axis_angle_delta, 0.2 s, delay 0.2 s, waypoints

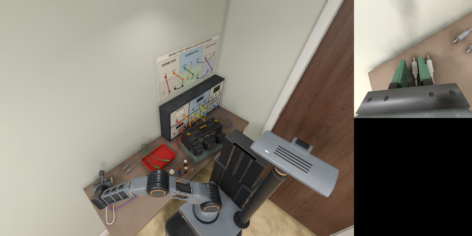R 468 -480 32, -25 -80 -54, -95 30 -1, 25. Base. Camera 437 188 1039, -46 -57 -68, -79 62 1

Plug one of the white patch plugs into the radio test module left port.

position: 0.0 0.0 -1.1; rotation: 0.32 -0.59 -0.74 0.6
base: 0.0 0.0 0.0
